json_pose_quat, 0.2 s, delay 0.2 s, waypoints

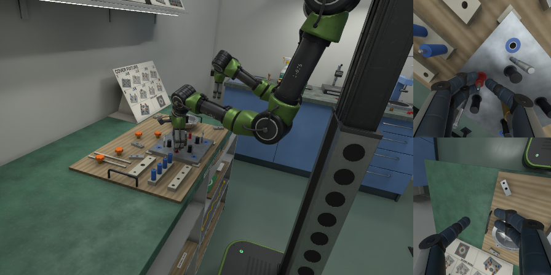R 468 -339 204, 9 -33 -94, -24 91 -34, 42, tips 0 -30 145, 12 29 147, -12 29 147. L 508 66 56, -6 7 -100, 61 -78 -9, 10, tips 0 14 145, 12 -16 147, -12 -10 146. Base. Camera 142 983 560, 23 -88 -41, -94 -31 12
{"right": {"position": [0.468, -0.339, 0.204], "rotation": [0.024, -0.129, 0.976, -0.172], "gripper": 0.042, "thumb": [0.000, -0.030, 0.145], "index": [0.012, 0.029, 0.147], "middle": [-0.012, 0.029, 0.147]}, "left": {"position": [0.508, 0.066, 0.056], "rotation": [0.042, -0.944, -0.326, 0.019], "gripper": 0.010, "thumb": [0.000, 0.014, 0.145], "index": [0.012, -0.016, 0.147], "middle": [-0.012, -0.010, 0.146]}, "base": [0.000, 0.000, 0.000]}

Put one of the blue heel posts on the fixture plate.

{"right": {"rotation": [0.023, -0.127, 0.976, -0.173], "thumb": [0.000, -0.030, 0.146]}, "left": {"gripper": 0.020, "thumb": [0.000, 0.018, 0.145], "index": [0.012, -0.018, 0.147], "middle": [-0.012, -0.018, 0.147]}, "base": [0.001, 0.000, -0.001]}
